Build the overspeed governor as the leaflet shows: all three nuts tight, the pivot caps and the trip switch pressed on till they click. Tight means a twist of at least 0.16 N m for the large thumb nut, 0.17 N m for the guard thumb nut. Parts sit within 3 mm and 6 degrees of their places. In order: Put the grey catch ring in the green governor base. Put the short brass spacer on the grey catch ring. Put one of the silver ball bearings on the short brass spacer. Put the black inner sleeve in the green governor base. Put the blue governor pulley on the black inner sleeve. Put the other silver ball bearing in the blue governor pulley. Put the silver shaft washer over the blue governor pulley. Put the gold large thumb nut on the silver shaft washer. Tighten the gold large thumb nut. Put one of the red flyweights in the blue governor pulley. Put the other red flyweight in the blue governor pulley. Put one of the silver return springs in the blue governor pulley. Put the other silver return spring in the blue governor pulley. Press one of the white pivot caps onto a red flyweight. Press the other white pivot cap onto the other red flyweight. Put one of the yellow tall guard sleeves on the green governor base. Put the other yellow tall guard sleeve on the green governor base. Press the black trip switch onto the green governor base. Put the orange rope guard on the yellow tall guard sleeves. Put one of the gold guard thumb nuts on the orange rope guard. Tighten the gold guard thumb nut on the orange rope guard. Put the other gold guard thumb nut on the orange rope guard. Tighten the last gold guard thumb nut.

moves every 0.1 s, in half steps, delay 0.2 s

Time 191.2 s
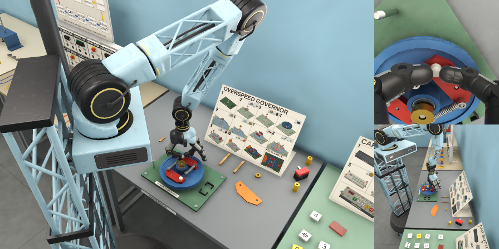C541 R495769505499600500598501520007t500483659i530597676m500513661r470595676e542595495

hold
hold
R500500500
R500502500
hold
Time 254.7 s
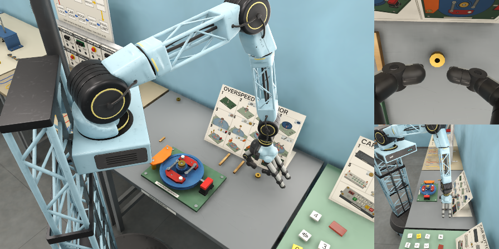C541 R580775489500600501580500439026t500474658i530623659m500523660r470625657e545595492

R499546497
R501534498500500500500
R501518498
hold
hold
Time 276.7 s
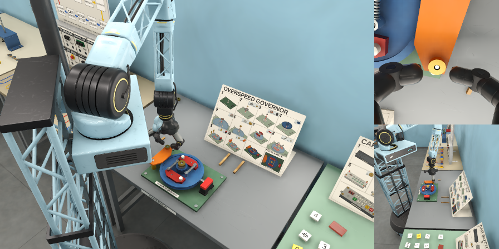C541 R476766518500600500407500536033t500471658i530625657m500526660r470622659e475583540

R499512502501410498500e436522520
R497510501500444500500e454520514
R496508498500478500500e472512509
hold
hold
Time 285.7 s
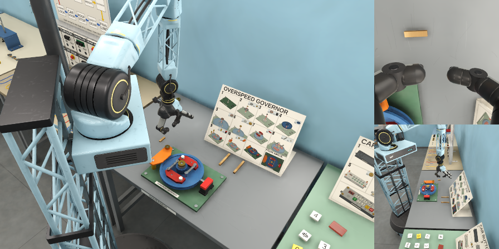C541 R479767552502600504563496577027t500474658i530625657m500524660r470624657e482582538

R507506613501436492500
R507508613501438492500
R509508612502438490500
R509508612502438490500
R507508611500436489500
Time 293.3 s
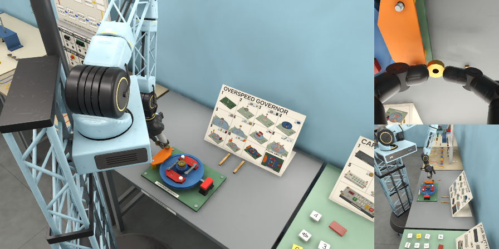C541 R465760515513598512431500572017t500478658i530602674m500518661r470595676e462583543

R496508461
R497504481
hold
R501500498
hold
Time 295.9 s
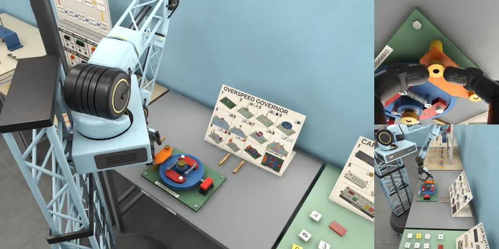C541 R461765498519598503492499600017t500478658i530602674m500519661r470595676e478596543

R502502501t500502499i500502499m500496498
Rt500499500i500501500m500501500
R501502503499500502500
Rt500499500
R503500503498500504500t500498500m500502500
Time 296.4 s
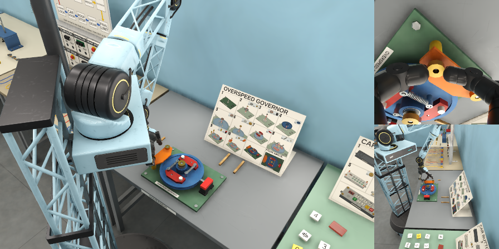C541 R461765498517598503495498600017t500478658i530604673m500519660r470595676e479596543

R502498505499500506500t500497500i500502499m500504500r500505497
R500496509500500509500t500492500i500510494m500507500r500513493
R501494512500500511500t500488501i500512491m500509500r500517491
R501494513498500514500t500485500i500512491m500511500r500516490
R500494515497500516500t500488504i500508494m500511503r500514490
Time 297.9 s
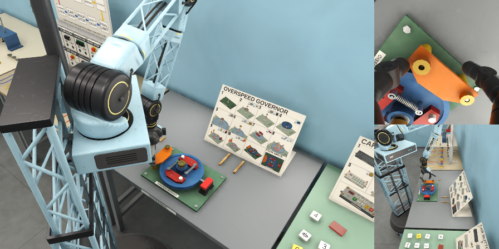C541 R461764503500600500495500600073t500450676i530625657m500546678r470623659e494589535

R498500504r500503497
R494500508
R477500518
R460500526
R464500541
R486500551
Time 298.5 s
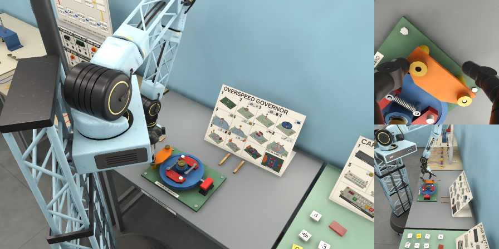C541 R459764504500600500495500600073t500450676i530625657m500546678r470623659e492589536

R517500549t500502500
R541498536t500503500
R557498510
R560500483
R540500459
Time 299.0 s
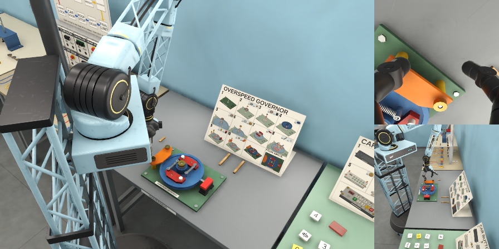C541 R458764515500600500496500600070t500453676i530625657m500546678r470623659e484585538

R515500447t500496500
R482500448t500494501e535524491
R459502460t500493501e508526506
R441500485t500494500e475518517
R441500513e452506524
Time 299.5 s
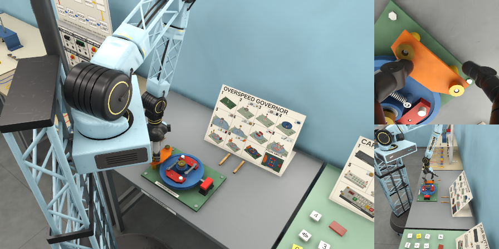C541 R465764507500600500495500600069t500454676i530625657m500546678r470623659e495586534

R459500537e450492519
R487500549t500502500e462482511
R518500548t500503500e485478500
R541498536t500504500e509480491
R557498510t500504500e532488482
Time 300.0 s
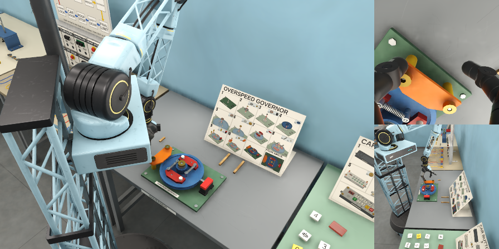C541 R455764511500600500495500600076t500447676i530625657m500546678r470623659e486587538

R565500483e547496477
R541500457e554508478
R513500447t500496500e544516485
R482500448e521520498
R460502458t500494501e498524510
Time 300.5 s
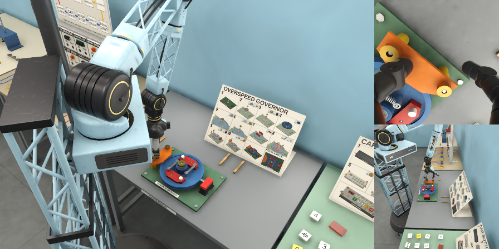C541 R466764512500600500496500600067t500456676i530625657m500546678r470623659e493585534

R442500483t500495501e471516520
R441500513e452506524
R461500537t500501500e449488521
R487500549e462480511
R519498546t500503499e483480499
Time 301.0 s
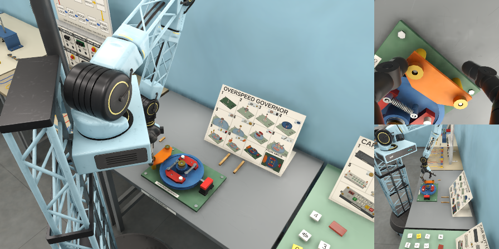C541 R457764506500600500495500600075t500448676i530625657m500546678r470623659e491589536

R541498536e507482490
R559498511t500503499e535488481
R565500483t500501500e550496476
R541500457t500499500e551508479
R511500446t500497501e544516485
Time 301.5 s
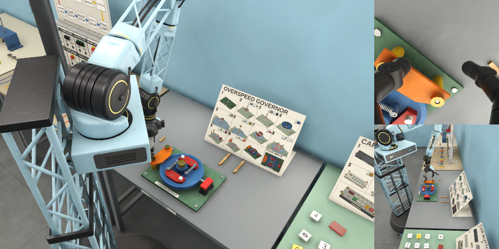C541 R460764516500600500496500600070t500453675i530625657m500546678r470623659e488585536

R482500448e521522496
R462502457t500495501e500522509
R464500468e496518509
R481498483t500498500e501510503
R498500490t500500499e504504500
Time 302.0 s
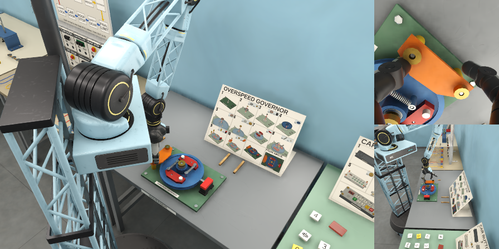C541 R463764505500600500495500600072t500451676i530625657m500546678r470623659e496588534

R502500495t500501500e505502498
Re503500499
hold
Rt500501500
R499500502
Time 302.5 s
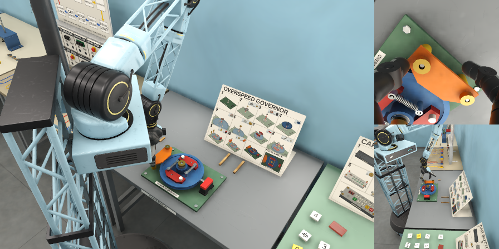C541 R461764503500600500495500600073t500450676i530625657m500546678r470623659e497590534

R498500505
R485500513
R467500520
R461500533
R474498548
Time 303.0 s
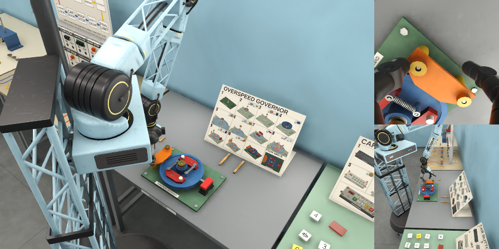C541 R459764505500600500495500600072t500451676i530625657m500546678r470623659e495589535

R503498552
R531498543t500502500
R549500522t500502500
R563500497
R551500470
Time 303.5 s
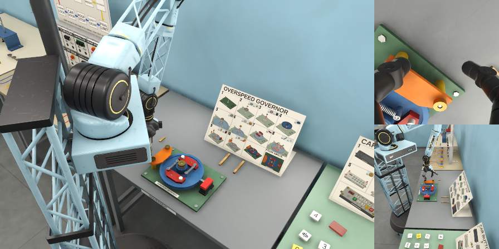C541 R458764515500600500496500600070t500453676i530625657m500546678r470623659e486586538

R529500450t500497500
R498500446t500495500
R468502453
R449500473t500494500
R437500498t500497500
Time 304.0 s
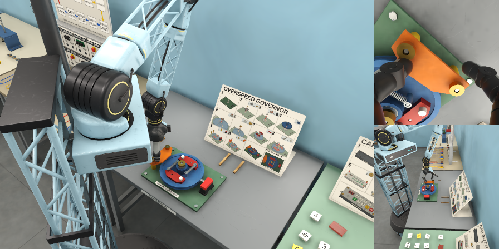C541 R465764507500600500495500600069t500454676i530625657m500546678r470623659e496586533

R451500526
R472500547t500502500
R502500549t500503500
R531498543
R550498525t500504500
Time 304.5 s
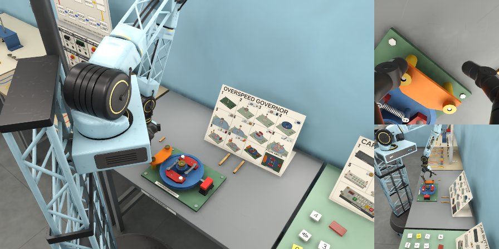C541 R455764511500600500495500600075t500448676i530625657m500546678r470623659e487588538

R566500499t500503500
R551500468
R527500449e563514476
R496500446t500497501e543520487
R469500451t500495501e515526500
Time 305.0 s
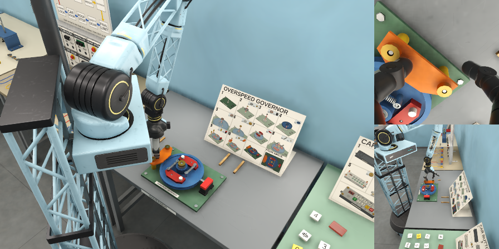C541 R465764513500600500496500600068t500455675i530625657m500546678r470623659e492585535

R449500473e485520515
R436500500t500497500e462514522
R450502528e450500524
R475500546e453486516
R502498549t500502500e471478507
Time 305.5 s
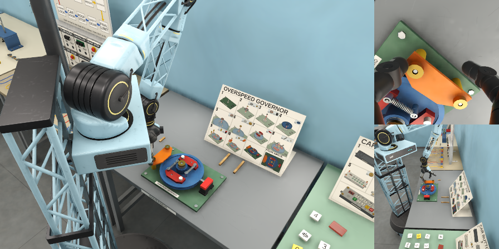C541 R457764506500600500495500600075t500448676i530625657m500546678r470623659e494589535

R529498544e494480495
R550500525t500504500e522484486
R564500498t500503499e543492478
R553500469e554504476
R527500449e551514479
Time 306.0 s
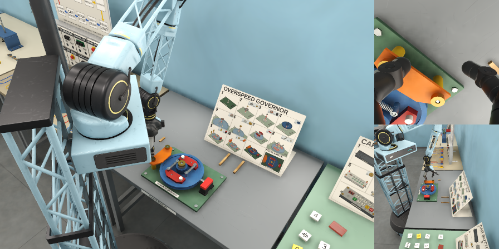C541 R461764515500600499496501600070t500453676i530625657m500546678r470623659e488585536

R497500444t500497500e538520489
R471502443t500496501e517528501
R464500458t500495501e501524507
R471502476t500495501e499516506
Rt500498500e499506502
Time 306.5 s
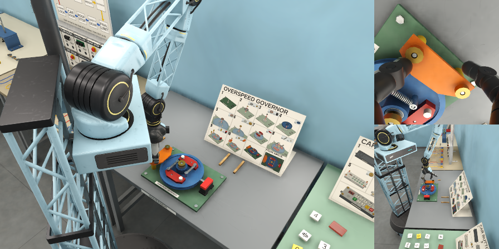C541 R463764504500600500495500600070t500453675i530625657m500546678r470623659e498588533

Rt500499500
Rt500501500
R498498499500498500500t500502499m500499497r500502498
R498500495500482500500t500505494m500495492
R497500488500460500500t500508488m500492487
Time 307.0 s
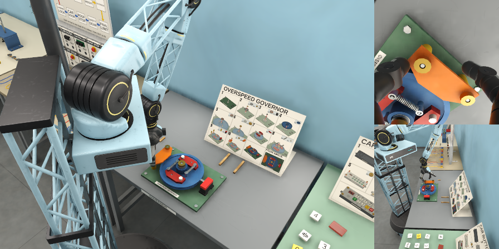C541 R461764503500600500495500600072t500450676i530625657m500546678r470623659e498590533

R495500482500434500500t500510484m500491485
R497498481500416500500t500511487m500491490
R499498482500406500500t500508492m500490495
R505500485500404500500t500505496m500496498
R505500489498404499500t500503499m500497499
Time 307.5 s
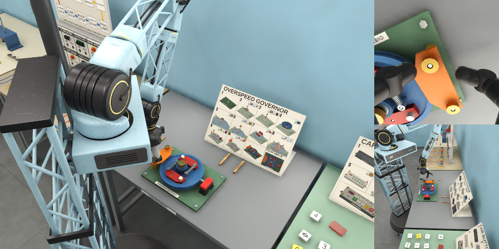C541 R460764500500600500448500585046t500464660i530625657m500533661r470622660e488589538

R507500494499406497500t500503501m500497500
R503500499499406497500t500494506i500499501m500497499e411502524
R503504499501406498500t500501500i500495504m500492498r500500499
R502506501500406500500t500502500i500500501m500499500r500503497
R500508500498406499500t500506497i500498501m500497499r500502498
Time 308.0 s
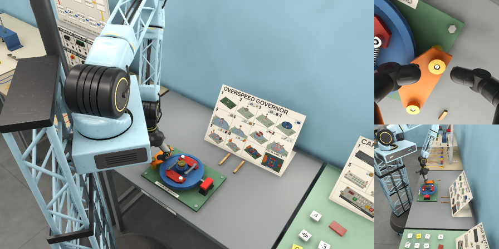C541 R461764498500600500402500518037t500467659i530624657m500527660r470621660e468589544

R498510504499404497500t500503499i500503498m500503501r500503497
R499512502501404498500t500502500m500502501r500503497
R500512500501406498500r500503497
R500512500501412498500r500507494
R498510499501442498500
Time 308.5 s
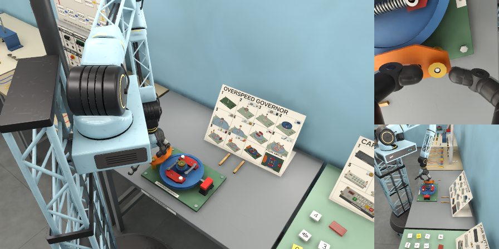C541 R461767498499600500417499445032t500471658i530625657m500526660r470618663e443595549

R496508498r500508493
Rr500503497
R501502498500502500500
hold
hold
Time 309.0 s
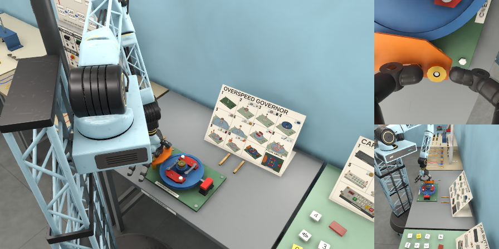C541 R461769497500600500447500415032t500471658i530624658m500526660r470625657e427602549

hold
hold
R499500497
hold
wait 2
Rt500504500m500497500
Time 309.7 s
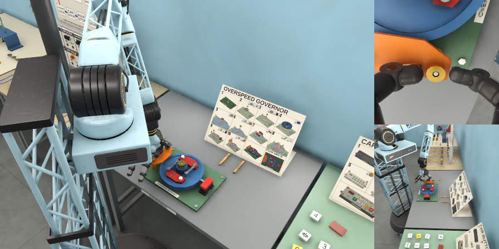C541 R461769497500600500447500416032t500471658i530624658m500526660r470625657e427602549

Rt500505500m500495500
Rt500505500m500495500
Rt500504500m500495500
Rt500503500m500495500
Rt500498500m500495500
Rt500501498m500496498r500499501
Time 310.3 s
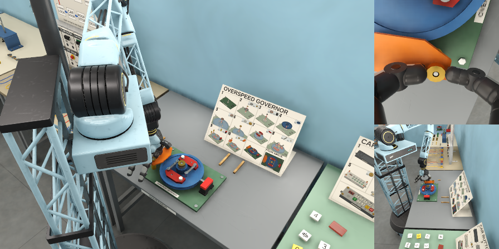C541 R461769497500600500446500416021t500476658i530624658m500521660r470625657e427602549

Rt500506496i500497502m500489494r500494505
Rt500511494i500493506m500483490r500493506
Rt500512494i500491507m500482489r500492506
R502498501t500513494i500493506m500480489r500492506
Rt500512495i500495504r500492506
Ri500497502r500492505
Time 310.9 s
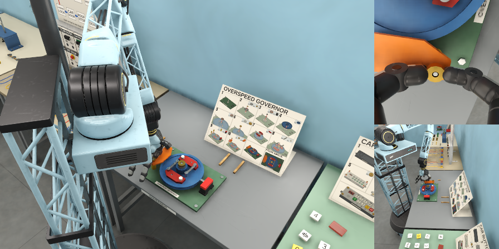C541 R461769497500600500447500415017t500477657i530615665m500518659r470618662e427602549

Rr500492505
Ri500497502r500492505
R501498498500504500500i500497502r500492505
R500498500500524500500r500492505
R500500500500548500500r500493504
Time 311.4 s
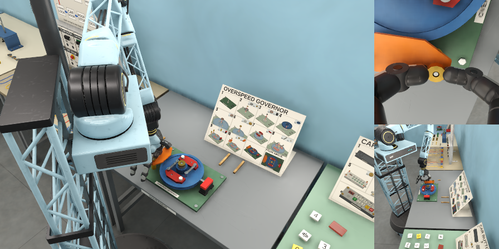C541 R461769497500600500447500415017t500478657i530609670m500518659r470606670e427602549

R500500500500568500500
R501500498500578500500
R501500498499586502500
R500500500501592503500e613480492
R501500498501594503500
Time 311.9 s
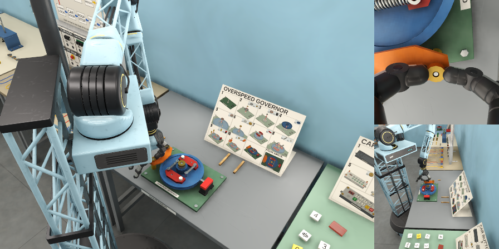C541 R461769497501600500417501445017t500478657i530607671m500518660r470597676e440598549

R501500498500594500500
R500500500499590502500
R500502504501584503500e599494479
R502502505501574503500
R504502502502564501500
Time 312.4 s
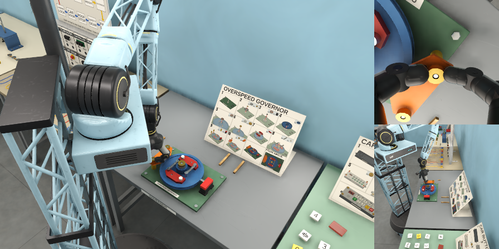C541 R461769497501600500402501521017t500478657i530607671m500518660r470597676e463595547

R502502501500540500500
hold
hold
R502502501501520503500
R501502503502540501500e558504482
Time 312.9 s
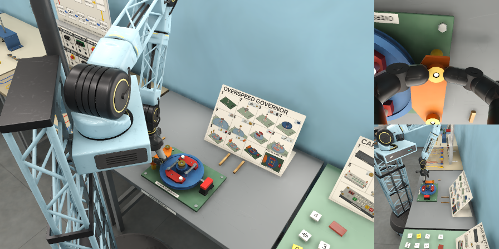C541 R461768497501600499420501560017t500478657i530607671m500518660r470597676e475594544

R503502503502550501500
R505502504502548501500
R506502505502532501500
hold
hold
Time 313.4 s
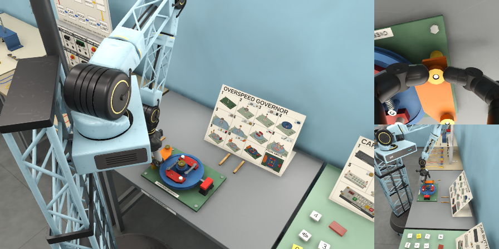C541 R460768497501600499441501581016t500478657i530607671m500518660r470597676e485595541

Rt500508496m500484491
Rt500503499m500494498
Rt500499500m500500501
Rm500501500
Rt500499500
